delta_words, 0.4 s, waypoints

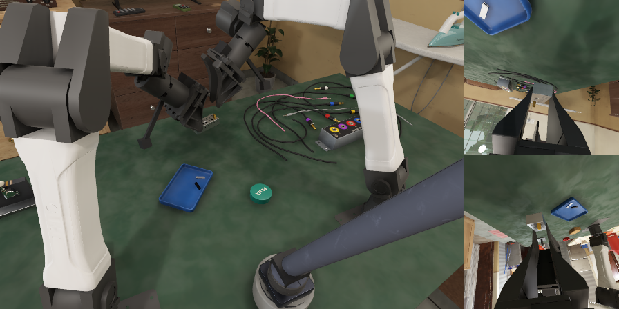R -19 364 621, -59 69 -41, 56 -2 -83, 26. L -71 421 587, 61 68 40, -59 6 80, 29. Camera 1307, 4 66 75, 100 -5 0

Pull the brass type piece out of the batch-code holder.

R left 3 down 25 near 7 tipnear 4 ccw 2 tipleft 2 L tipaway 0 close 10
